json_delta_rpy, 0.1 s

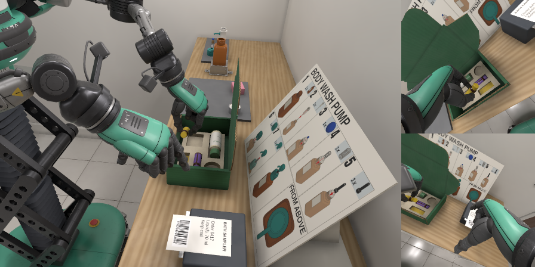R 502 -267 188, -1 24 -97, 100 0 -1, 72, tips 15 -12 123, 15 105 124, 6 44 75, -10 40 66, -21 39 60. L 531 -53 116, -17 12 -98, -98 5 18, 5, tips 15 -33 124, 16 -60 126, 7 -45 63, -10 -43 56, -22 -41 51. Base. Camera 611 -642 535, -6 81 -59, 99 10 4

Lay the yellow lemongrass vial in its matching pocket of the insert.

{"left": {"position": {"x": -0.2, "y": -2.8, "z": -17.0}, "rotation": {"roll": 3.2, "pitch": 0.3, "yaw": -0.3}, "grip": 0.00}}
